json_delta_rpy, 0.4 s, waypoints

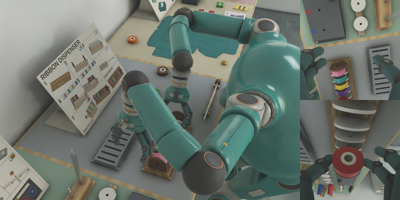R 320 177 892, -3 45 -89, -99 -16 -5, 62, tips 0 -39 146, 12 51 147, -12 30 147. L 383 401 984, 4 17 -98, 98 -21 0, 88, tips 0 52 146, 12 -54 146, -12 -51 146. Base. Camera 101 935 1750, 27 -68 -68, -93 -37 -1

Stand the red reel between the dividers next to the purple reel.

{"right": {"position": {"x": -0.4, "y": -0.7, "z": -26.5}, "rotation": {"roll": -0.3, "pitch": -0.1, "yaw": -0.2}, "grip": 0.37, "thumb": {"thumb_x": 0.0, "thumb_y": 9.6, "thumb_z": -1.0}, "index": {"index_x": 0.0, "index_y": 0.3, "index_z": 0.0}, "middle": {"middle_x": 0.0, "middle_y": -15.1, "middle_z": -3.7}}, "left": {"position": {"x": 0.1, "y": -0.3, "z": 0.2}, "thumb": {"thumb_x": 0.0, "thumb_y": 0.2, "thumb_z": 0.3}, "index": {"index_x": 0.0, "index_y": -0.3, "index_z": 0.1}, "middle": {"middle_x": 0.0, "middle_y": 0.3, "middle_z": 0.0}}}
